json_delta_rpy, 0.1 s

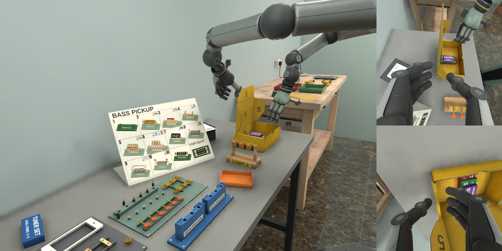R 536 -122 109, 25 16 -96, 3 99 17, 28, tips 0 -24 145, 23 22 146, 0 22 146, -23 22 147. L 655 144 277, -3 -67 -74, -100 2 2, 28, tips 0 24 145, 23 -22 146, 0 -22 147, -23 -22 147. Base. Camera 112 1217 516, 57 -76 -31, -81 -59 -4

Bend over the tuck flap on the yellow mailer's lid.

{"right": {"position": {"x": 2.5, "y": -1.3, "z": -2.4}, "rotation": {"roll": 0.0, "pitch": 0.0, "yaw": 0.2}}, "left": {"position": {"x": -1.1, "y": -7.2, "z": -1.4}, "rotation": {"roll": 0.0, "pitch": 0.5, "yaw": 0.3}, "grip": 0.22, "thumb": {"thumb_x": 0.0, "thumb_y": -1.8, "thumb_z": 0.0}, "middle": {"middle_x": 0.0, "middle_y": 2.3, "middle_z": 0.0}, "ring": {"ring_x": 0.0, "ring_y": 1.7, "ring_z": 0.0}}}
